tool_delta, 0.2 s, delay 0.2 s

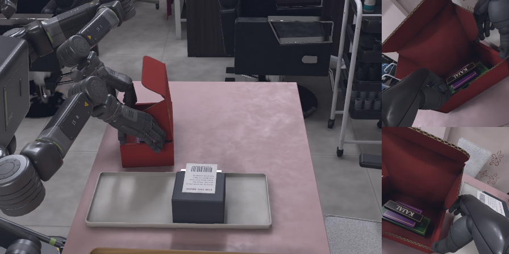R -154 820 1222, 0 96 29, 100 1 -3, 78, tips 15 0 124, 21 93 126, 4 93 125, -12 94 122, -27 94 107. L -215 822 1379, 8 100 0, -100 8 -3, 0, tips 14 -48 123, 21 -52 125, 4 -52 125, -12 -47 122, -28 -49 109. Base. Camera 908, -1 54 84, 100 3 0

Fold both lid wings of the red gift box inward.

R495499515503500501499t500500500i502500500m500500500r500500500l500501500 L499503509498500500500t507464478i498521489m501512495r500500500l500500500 B500500500
